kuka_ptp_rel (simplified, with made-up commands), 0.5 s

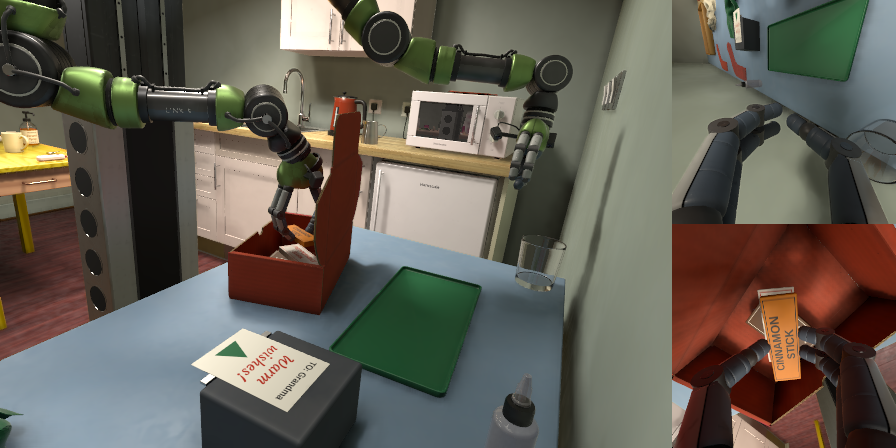R joints -44 -15 105 14 -52 155, 328 38 100, 4 -1 -100, -45 -89 -1, 29, tips 0 -23 144, 12 23 147, -12 23 147. L joints 17 43 45 12 -91 -107, 679 270 230, 0 -79 -61, 0 61 -79, 5, tips 0 12 145, 12 -10 147, -12 -11 147. Torso joints 838. Base. Camera 748 -566 358, -46 83 -31, 86 51 7

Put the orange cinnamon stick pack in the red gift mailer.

R: PTP_REL {A1 -0.14, A2 0.87, A3 -5.11, A4 0.83, A5 4.13, A6 -1.25}
R: GRIP(14.0)
L: PTP_REL {A1 0.03, A2 0.02, A3 -0.06, A4 0.01, A5 0.03, A6 -0.04}
L: GRIP(4.8)
